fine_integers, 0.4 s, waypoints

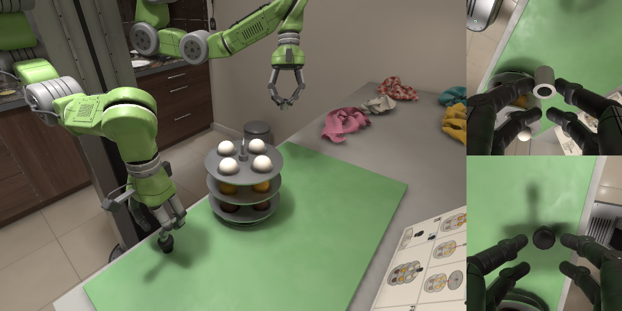R 480 -157 94, 0 0 -100, -98 -18 0, 35, tips 19 -25 147, 18 26 147, -18 25 147, -18 -25 147. L 484 298 238, 21 -30 -93, 83 56 1, 19, tips 18 17 147, 18 -18 147, -18 -10 144, -18 10 144. Base. Camera 852 -306 503, -59 60 -55, 73 68 -3
48038,-15748,9390,24128,-20081,-22,3472,1852,-2522,14713,1842,2550,14672,-1842,2533,14689,-1842,-2524,14692,48371,29758,23788,13048,24691,-2445,1863,1846,1709,14696,1842,-1754,14711,-1842,-968,14423,-1842,1037,14444,0,0,0

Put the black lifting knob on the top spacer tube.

48043,-15750,9390,24139,-20092,-32,3499,1852,-2519,14716,1842,2643,14663,-1842,2523,14695,-1842,-2566,14683,51313,14773,26136,12064,25076,-2396,394,1845,1178,14533,1842,-926,14467,-1842,-996,14455,-1842,1029,14447,14,12,1
